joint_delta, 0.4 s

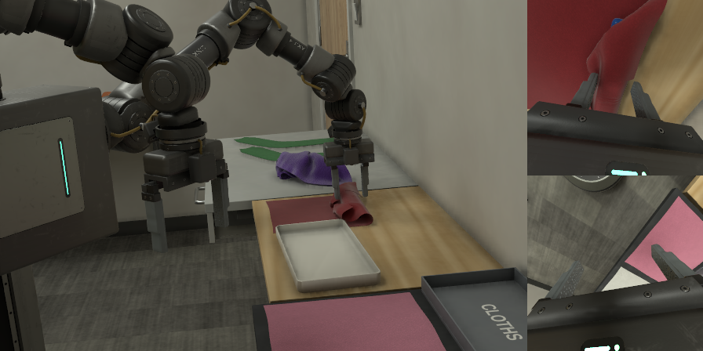R joints 140 -12 -123 93 -42 47 -159, 453 59 202, 0 0 -100, 0 100 0, 110. L joints -1 120 -52 88 -37 31 43, 234 770 42, 1 1 -100, 73 69 2, 54. Torso joints 586. Base. Camera 1195 -618 532, -64 73 -25, 76 65 -7

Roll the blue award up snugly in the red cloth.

R500500500501500500500500 L652529375623594323527470 B500500500
